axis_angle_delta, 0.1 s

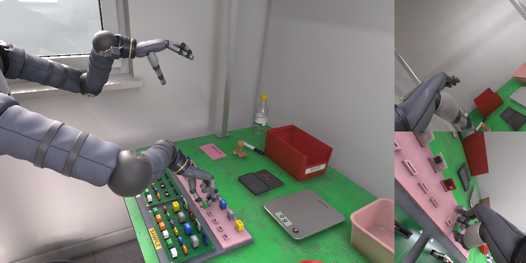R 606 -218 790, -2 -55 -84, 100 -5 0, 9, tips 15 35 124, 24 59 125, 6 58 125, -10 40 61, -21 39 55. L 587 -26 1191, 64 -18 -74, -72 20 -67, 96, tips 15 12 123, 21 -106 124, 4 -106 125, -13 -107 122, -28 -104 102. Base. Camera 239 -823 1421, 42 78 -46, 89 -46 3

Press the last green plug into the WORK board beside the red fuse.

right position: 0.0 0.0 0.7; gripper: 0.0; thumb: 0.1 1.1 -0.4; index: -0.1 -0.6 -0.2; middle: 0.0 -0.6 -0.3; ring: 0.0 0.0 -0.2; little: 0.1 0.1 -0.2
left position: 0.0 0.0 0.0
